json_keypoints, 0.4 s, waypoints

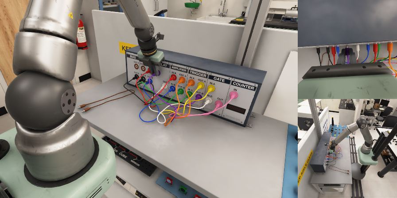R 584 108 959, 38 1 -93, 2 -100 0, 12. Base. Camera -78 -336 1306, 69 50 -53, 59 -81 1
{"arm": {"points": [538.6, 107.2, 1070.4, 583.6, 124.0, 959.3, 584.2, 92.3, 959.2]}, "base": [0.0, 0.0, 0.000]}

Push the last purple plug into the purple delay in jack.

{"arm": {"points": [551.5, 106.5, 1070.0, 598.7, 117.8, 959.7, 599.0, 97.4, 959.7]}, "base": [0.0, 0.1, 0.000]}
